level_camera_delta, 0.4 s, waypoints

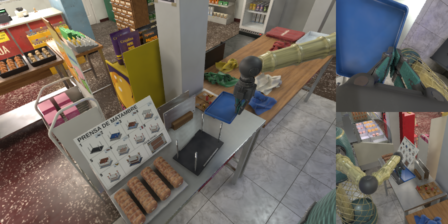R 305 631 661, 1 100 -1, 77 -1 -63, 3. Base. Camera 1722, -5 69 73, 100 8 0

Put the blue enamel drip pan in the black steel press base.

R363502409500503501497 B500500500
